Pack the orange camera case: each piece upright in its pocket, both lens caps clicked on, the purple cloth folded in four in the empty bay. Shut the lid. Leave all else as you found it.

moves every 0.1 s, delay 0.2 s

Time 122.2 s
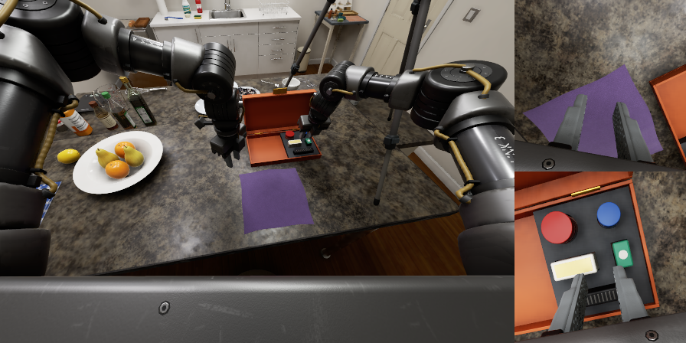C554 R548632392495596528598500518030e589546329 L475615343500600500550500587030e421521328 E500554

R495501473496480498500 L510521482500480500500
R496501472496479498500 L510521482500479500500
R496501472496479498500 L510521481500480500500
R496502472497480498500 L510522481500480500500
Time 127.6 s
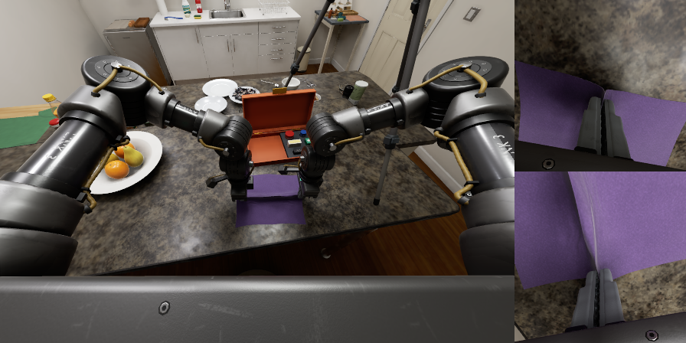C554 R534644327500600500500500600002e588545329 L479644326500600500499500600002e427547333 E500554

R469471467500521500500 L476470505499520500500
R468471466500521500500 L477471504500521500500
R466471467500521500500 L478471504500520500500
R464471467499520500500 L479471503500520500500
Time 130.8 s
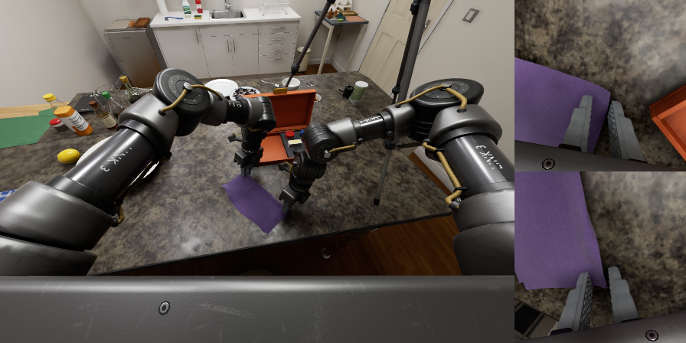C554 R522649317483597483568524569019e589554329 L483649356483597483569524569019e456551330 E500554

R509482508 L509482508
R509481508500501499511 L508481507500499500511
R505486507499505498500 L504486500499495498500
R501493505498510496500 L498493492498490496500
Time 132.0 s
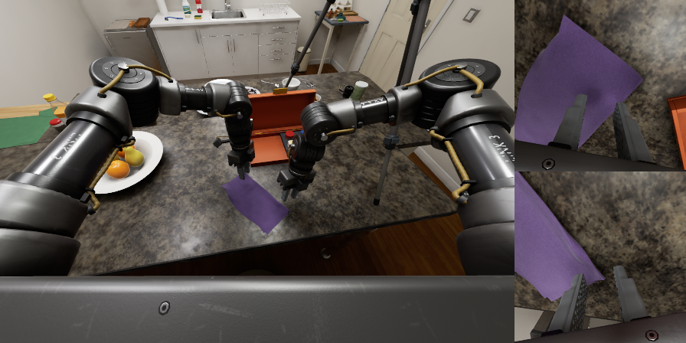C554 R522640323489597480592518535030e586546330 L482639347507597478539518590030e431547333 E500554

R490498504495518496500 L497498482501480494500
R490498504495518497500 L498499482502480494500
R490499504496519497500 L499499482502480495500
R489499505496519497500 L500499482502481496500
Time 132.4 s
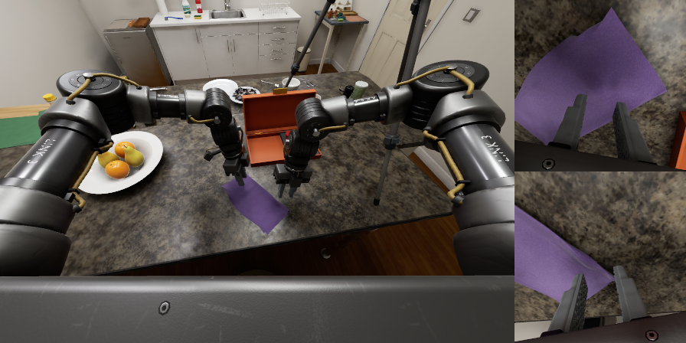C554 R519639325489597476598514510030e583547331 L481639340520597484515513598030e415551332 E500554

R488499505496518497500e491503502 L500499483503480497500e481505495
R487500506496518497500e491503503 L501500483503480497500
R486501505497518498500e493504502 L500500483503480497500
R485501505497519498500 L501501483503480498500
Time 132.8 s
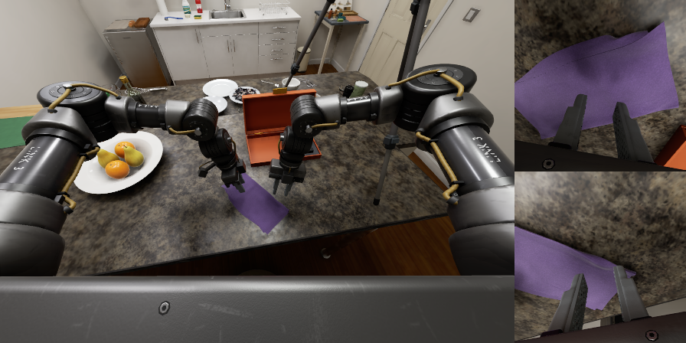C554 R515638327486596474598510484030e580549331 L481638333528596495488509599030e404555330 E500554

R485501505497519498500 L501501484503480499500
R484501506497519498500 L502502483503480499500
R483501506497519498500 L503502483503480500500
R482502506498518498500 L503502483503481500500
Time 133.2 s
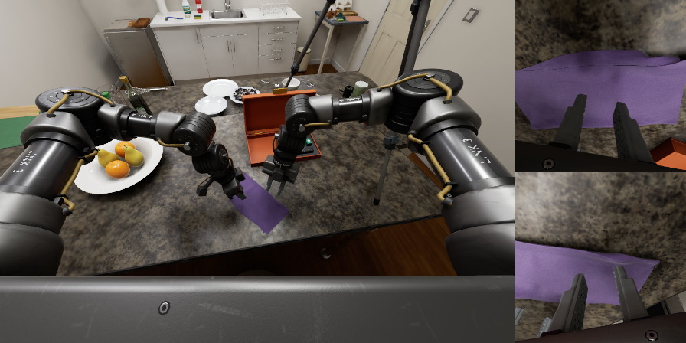C554 R509639329483595474591505459030e577551332 L481639327530595507461506592030e402558329 E500554

R482503505498518499500 L504502484503481501500
R483503505498517499500 L503502485502482501500e535489507
R487502504499513499500 L503502488502486501500e533485507
R491501503499508499500 L502501492501490501500e526484505
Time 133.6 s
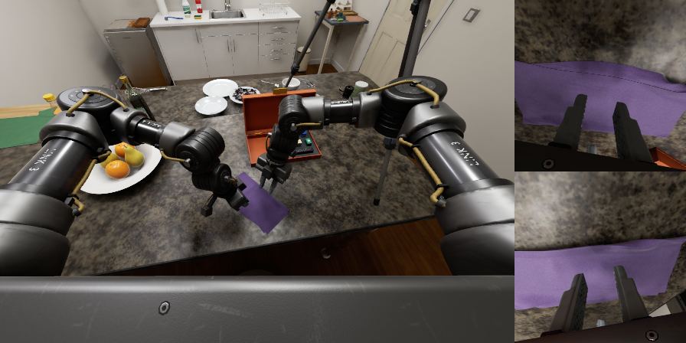C554 R502640332478595476578502437030e573554333 L483640320527595519439502579030e409558331 E500554

hold
R498501500500502500500 L499501498
R499500500 L499500499500499500500
hold
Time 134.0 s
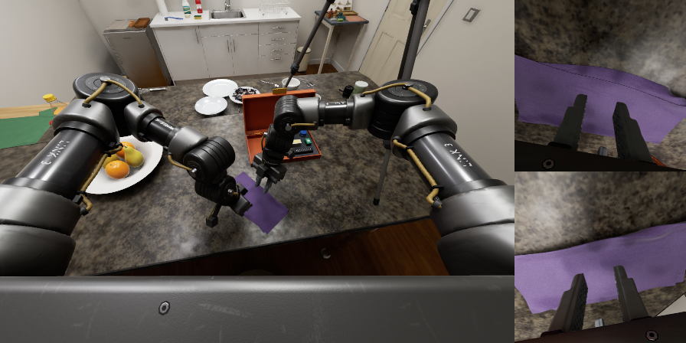C554 R498640333477594477571500430030e570556333 L483640317523594523430500571030e419553333 E500554

hold
hold
R499511500500498500500 L501512501500499501500
R498521501500497500500 L501522502500498501500
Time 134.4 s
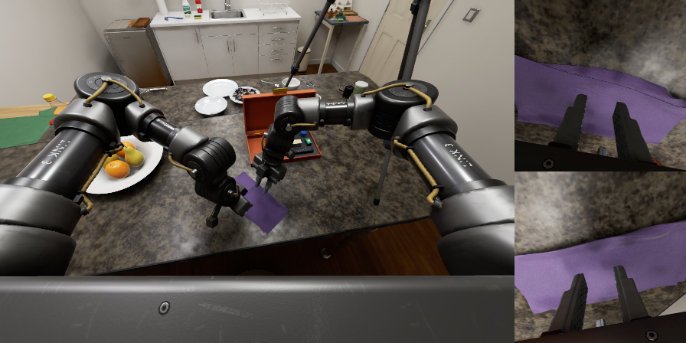C554 R498640333477594477570500429030e571556333 L483640317523594523429500571030e420553333 E500554

R498525500 L500525502
R499520501 L500520502
R500513500 L500514501
R500508499500500500490 L500508500500500500491
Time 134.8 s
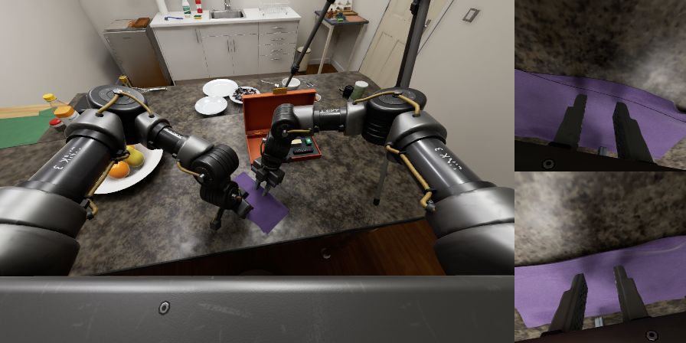C554 R498647333477594476572500431030e569560333 L483648318522595523428499569030e420559332 E500554

L500503499
R500502499500499500490 L500503499500499500490
R501502501500499500490 L500503500500500500490
R500502501500500500490 L499503501500500500490
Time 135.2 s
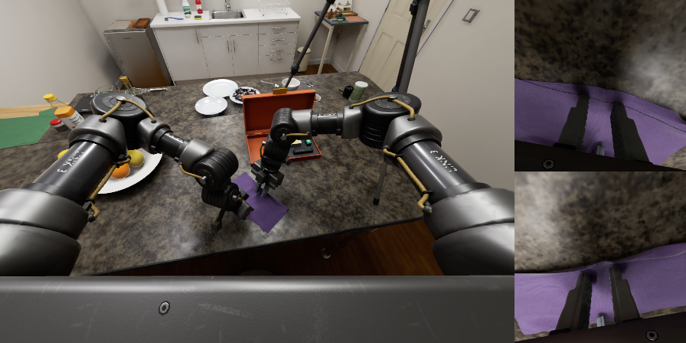C553 R498650333477594476572500431021e568563333 L484650318522595524428500569020e419563333 E500554

R500502501500500499490 L499503501500500500492
L499503501500500501495
R501502500500500500494
R501502500500500500494
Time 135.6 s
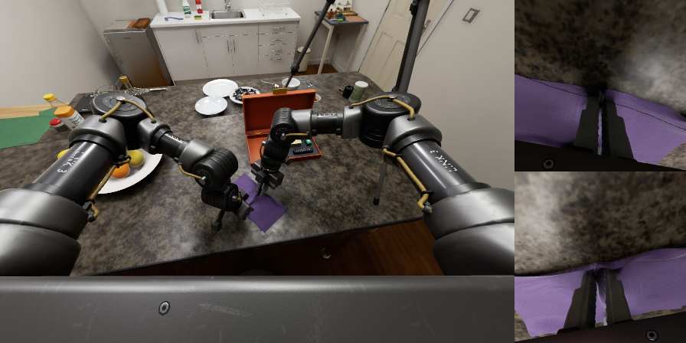C553 R498650333478595476573500432011e568562333 L484650318523594524428500569004e419563332 E500554

R501502500500500500494
hold
R500498501 L499499500
R500493500 L499494500
R500486500 L500487501
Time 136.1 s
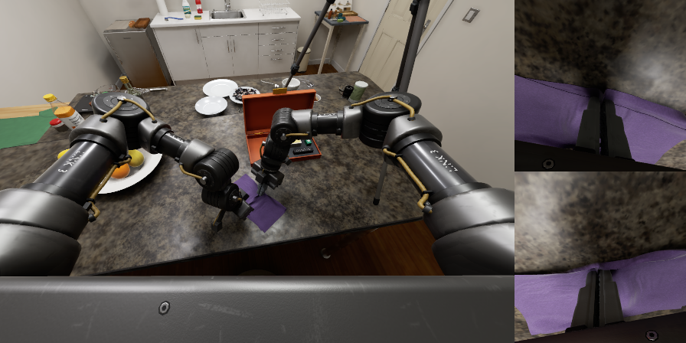C553 R498650333477595477573500432002e568562333 L484650318522595524428499569004e420563332 E500554

R501483500 L500483500
R501487500 L500487499
R500494499
L500499500
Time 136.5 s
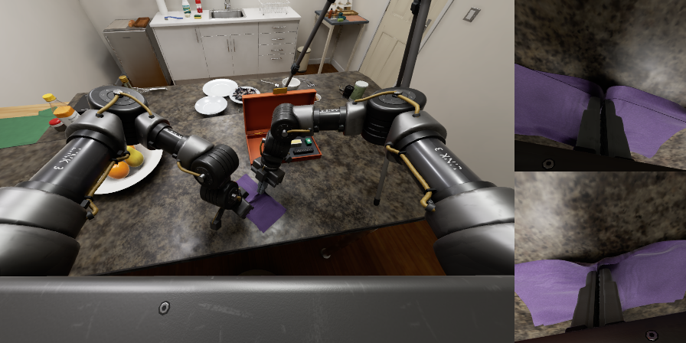C554 R498645333478595476573500431002e569560332 L483646318522595524428499569003e420559332 E500554

hold
hold
R500500500
hold
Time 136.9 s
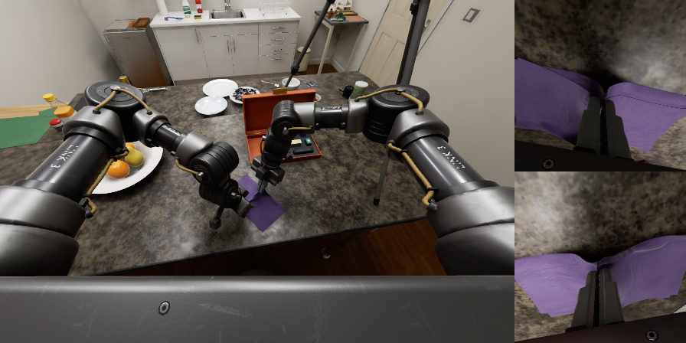C554 R498644333478595476573500431002e569559333 L483644318522595524428499569003e421557333 E500554

R500495502e500494500 L500495501
R501484507501501501500e502484502 L501483507
R501471513e504478501 L502470513501500500500
R502460518502501502500e507472499 L503460518501500501500
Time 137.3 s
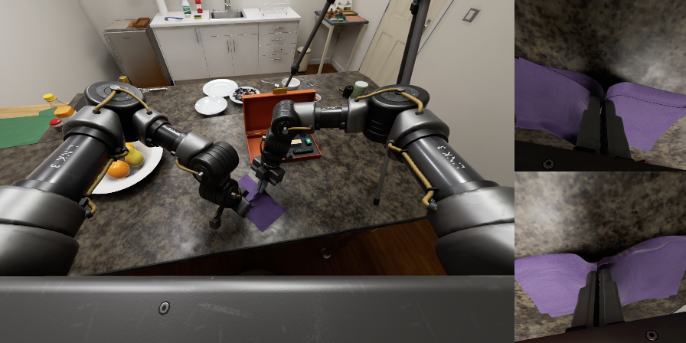C554 R498643333478595476573500432002e569558333 L483644318522595524428499569003e421557333 E500554

R503454520 L503455520502500502500
R503451522502500502500 L503451522502500502500e497447495
R503453523502500502500 L503454523502501502500e499443491
R504456528503502503500 L503456529503502503500e497449490
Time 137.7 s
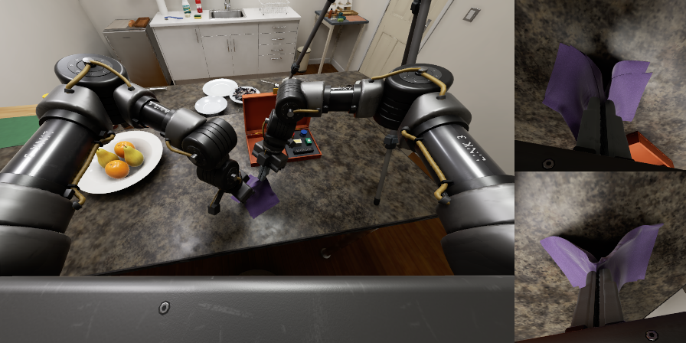C554 R499629340475595479572503431002e571547333 L484629324521595525428497569003e420543332 E500554

R506462534504505504500 L503462536504504504500e498465491
R508472543506508506500 L504471546506508506500e499479494
R510483549507511507500 L504483555508511507500e503492498
R511495552509513507500 L504495560509513507500e506501501
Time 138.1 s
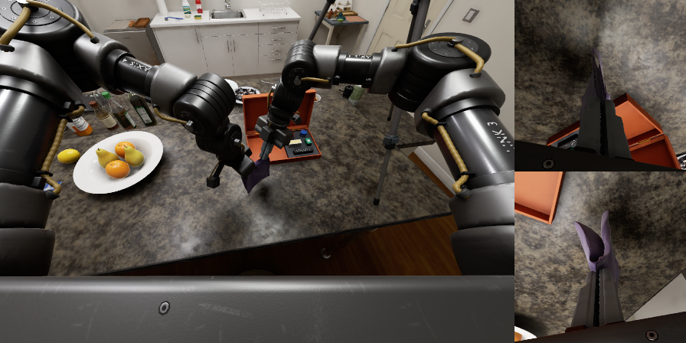C554 R500612351471594483570509429002e573536332 L486612336518594528430492571003e419524329 E500554

R511501554510515507500 L504501563510514507500e507510504
R511505554511515507500 L504504562511515507500e508515505
R510505554512516507500 L504505562512516507500e509516505
R510505552512516506500 L504505562513516506500e509513504
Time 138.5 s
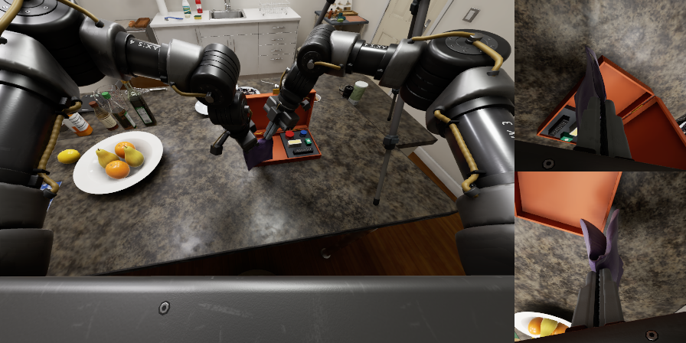C554 R504608370461592499556523420002e578536331 L487608358514592536444478580003e420523329 E500554

R510505553512516505500 L504506563513515505500e510513504
R510505553512516505500 L504505564513515505500
R509506553513516504500 L505506564513515504500
R508507552513515503500 L505508562513515503500
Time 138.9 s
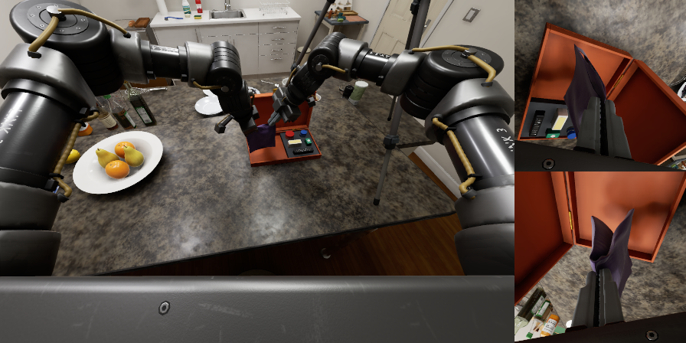C554 R508610392455587522536539415002e581542331 L489610383516587547464461585003e424528331 E500554

R507512544512513503500 L504513553512513502500
R504522527508509502500 L503523533508509502500e510524503
R502530508 L502531510e507523503
R502532492499502499500 L503533492499501500500e502520502
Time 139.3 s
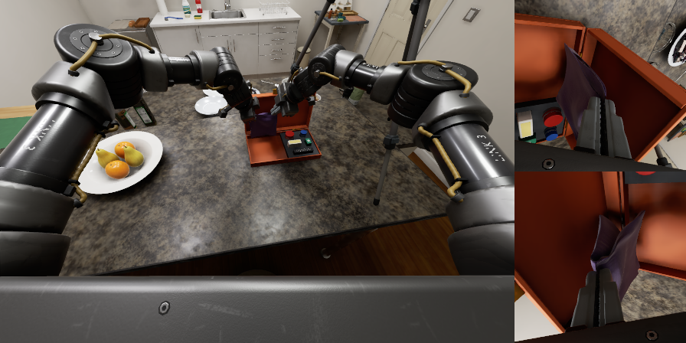C554 R512612411458579544517554418002e578548332 L491613407522579557483446582003e429537332 E500554

R504530481496501499500 L503530481496500499500e497515501
R504526473494500499500 L504526473494500498500e494511501
R504523469493500499500 L504524469493500498500e493507500
R505522468492500499500 L505523468492500499500
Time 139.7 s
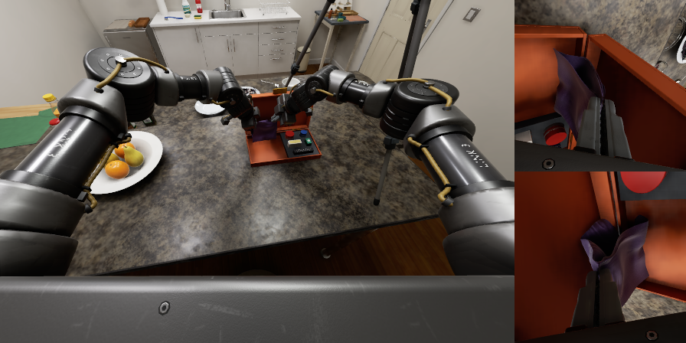C554 R513624411460579546513555417002e579556331 L492624407524580556487446583003e431544333 E500554

R505523468491500499500 L505522468492500499500
R505521470492500499500 L505521469492500499500
R505521470493500498500 L505521470492500499500
R504519472494500499500e510505496 L504519472494500499500
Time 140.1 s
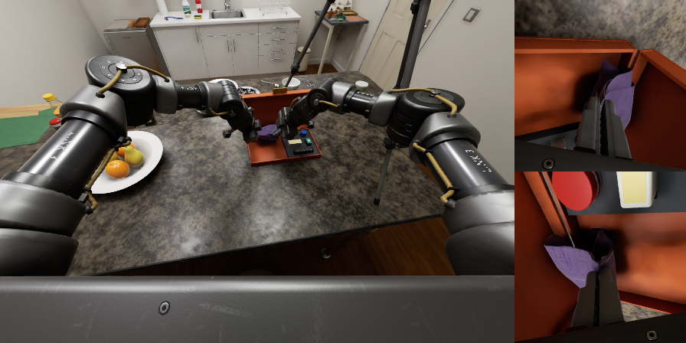C554 R515633399461584538514546412002e584559330 L494633395525584548486454588003e429547333 E500554

R504517474496500499500 L504517474496500499500
R503515476 L503515476
R503514478 L503514478
R503511481 L503511481
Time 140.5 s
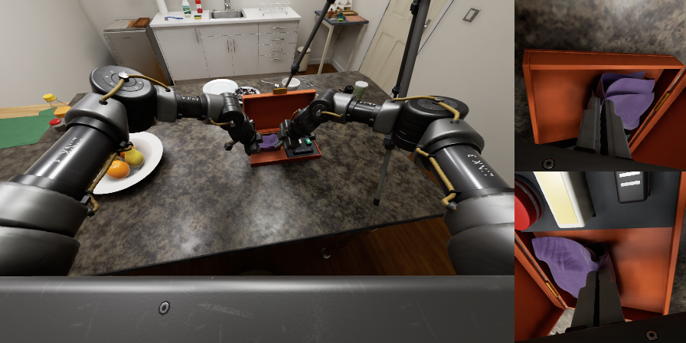C554 R517641388462587531514538409002e588562328 L496642384527587541485462591003e427551333 E500554

R502508486499499500510 L503509486500500500509
R502505492 L501505492
R500502498500499500517 L500502498500500500516
R499500500500500500500
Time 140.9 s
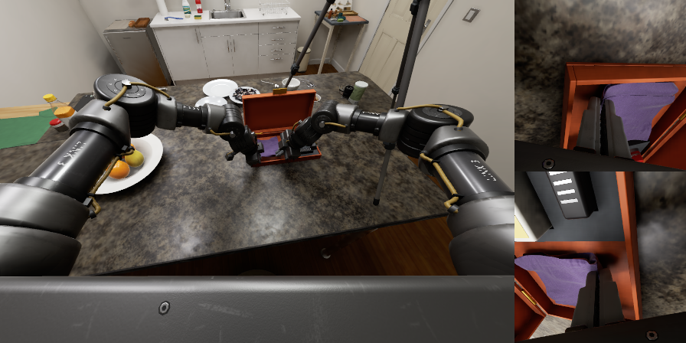C554 R518646380462588530515538409002e592566326 L497646376527587540485462591003e426555333 E500554

hold
hold
R501497499 L500497498
R501492496 L501491495
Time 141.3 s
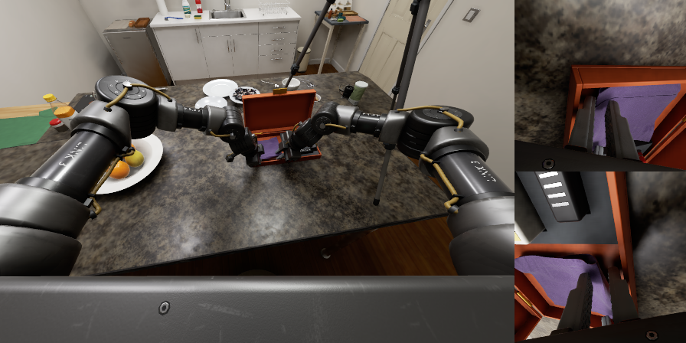C554 R518647380462588530515537408019e593566326 L497647376527587540485463591019e426555333 E500554

R501486493e503496500 L501485493e500486500
R501482490e507490499 L502482491
R504481491e510486498 L499482491
R508482495 L494482495
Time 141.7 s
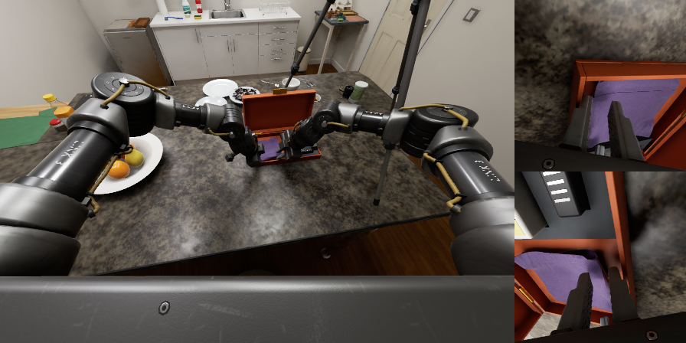C554 R518644378462588530515537408019e594565326 L497644374527587540485462591019e426553333 E500554

R512482498 L488482499
R515481500 L484481500
R514482501500499499540 L482483498498500501540
R509487502500497497540 L482488494496501503540
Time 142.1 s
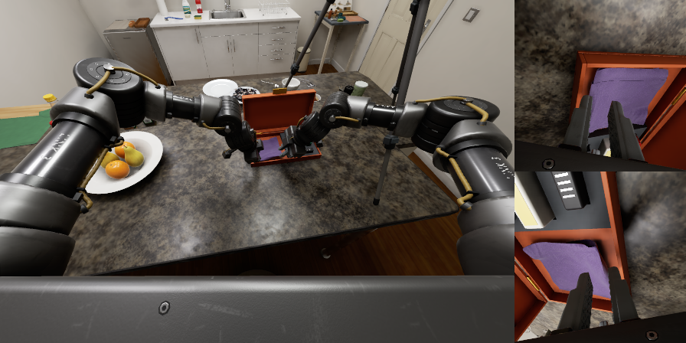C554 R521636376462588530515538409019e598560325 L495637373527587540485462591019e423547333 E500554

R503491505500494494540 L479493487493502505540
R500492508501490491540 L471495480490503508540
R499490510501487488540 L462494475486503510540e489480496
R499489511502486486533 L457493472484503511540e488479495
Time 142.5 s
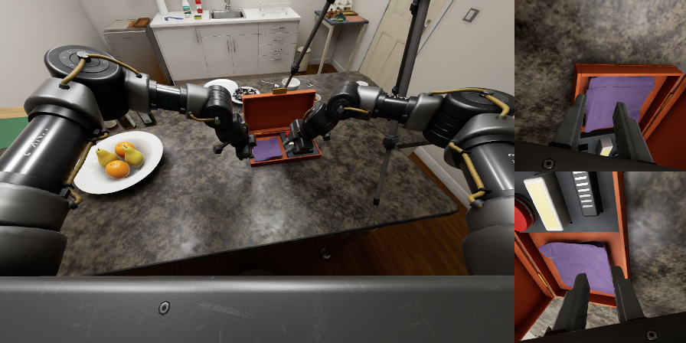C554 R525631377464589528520537409033e599555325 L488632370524590536487466593037e417542332 E500554

R500487512503486486500 L456492470483503512540e488478494
R500487513504485486500 L457492471484502512529
R501487513504485486500 L462492474486501511500
R501487514505486486500 L472494480489500508500
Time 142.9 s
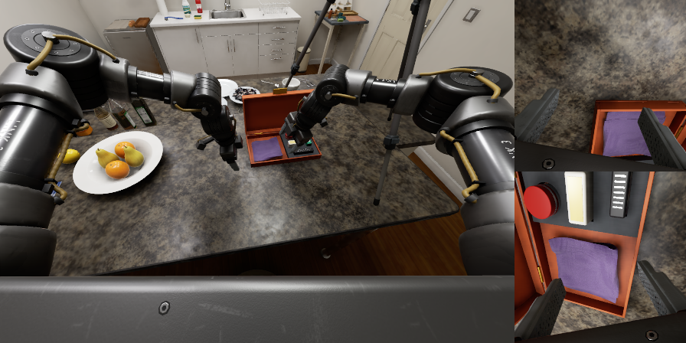C554 R525627381475594525542534416080e590547329 L473629359512598516495484599095e412534330 E500554

R500487514505486486500 L481497487492500505500
R500486515506486486500 L491499494
R500486515507486486500
R500485515508486487500
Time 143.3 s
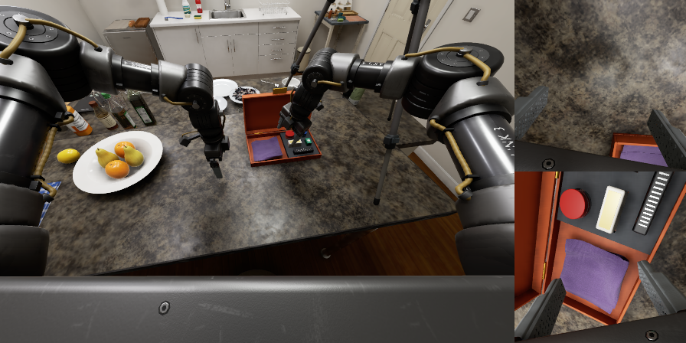C554 R525621387488595528564529429080e579539331 L460626351501600501497499600110e409530329 E500554

R500485515509486488500e482483500
R500485516510487488500
R499485516511487488500
R498485516511487489500
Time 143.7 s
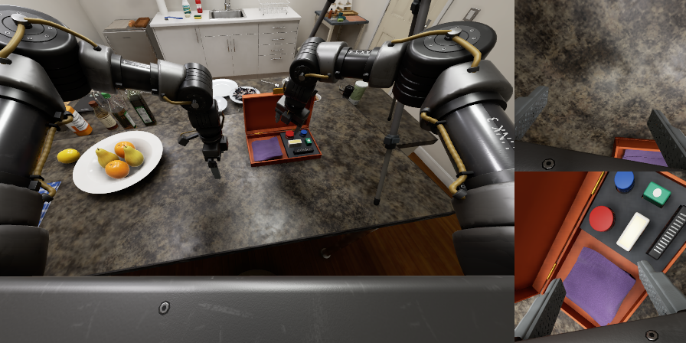C554 R525616393499593536581522446080e571533331 L460626351501600500497500600110e409529329 E500554

R498484517511486490500
R498484517512486490500
R499483517513487491500
R498483517514487492500
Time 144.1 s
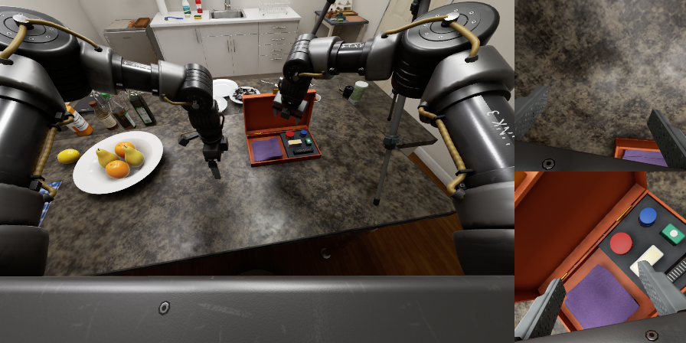C554 R524610400505587550592515464080e567529331 L460626351501600500497500600110e409530329 E500554

R497483517514487493500
R497483517515487493500
R497482517515487494500
R496482517516487496500
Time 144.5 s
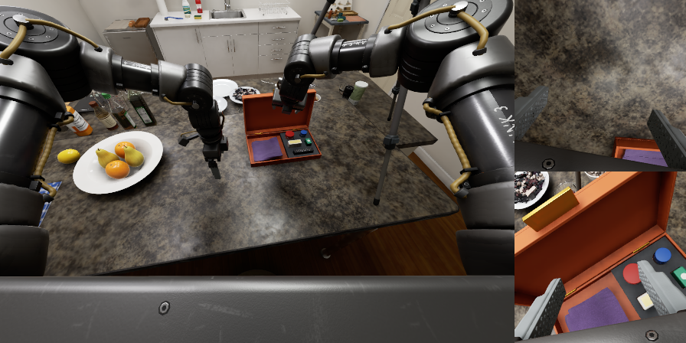C554 R523603406504576565598508484080e567526330 L460626351501600500497500600110e409530329 E500554

R496482517516487497500
R496482517515488498500
R496484514513489498500
R497487511511492499500e516506499
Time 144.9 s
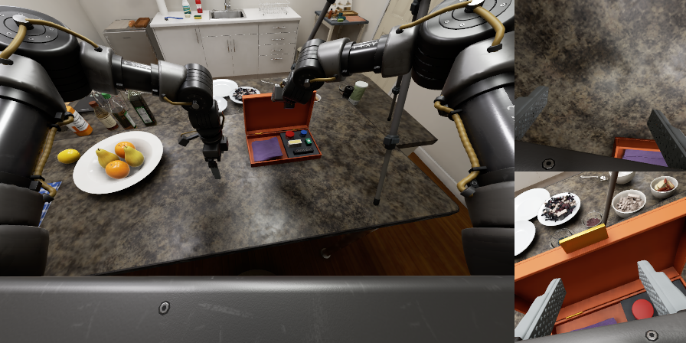C554 R522596413496560580600503503080e572524329 L460626351501600500497500600110e409530329 E500554

R497492507508494500500e514509500
hold
hold
hold
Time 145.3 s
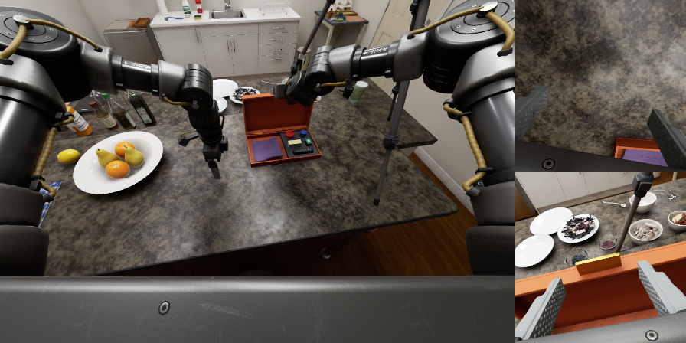C554 R520591418487548587599500515080e577526329 L460626351501600500497500600110e409530329 E500554

hold
R499503506
R498506513
R497510518 L500500500
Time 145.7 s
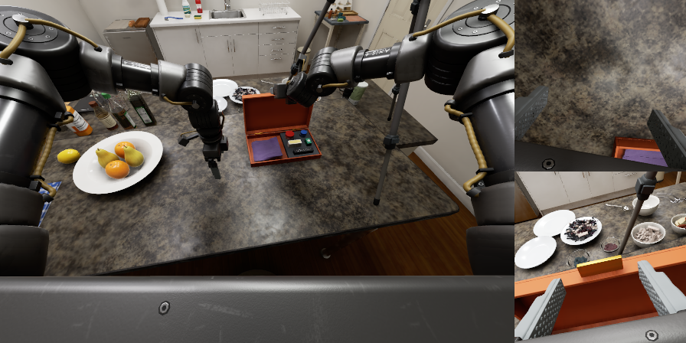C554 R520591418486547587599500516080e578526329 L460626351501600500497500600110e409530329 E500554

R496510519
R496510517
R497506514
R498503507
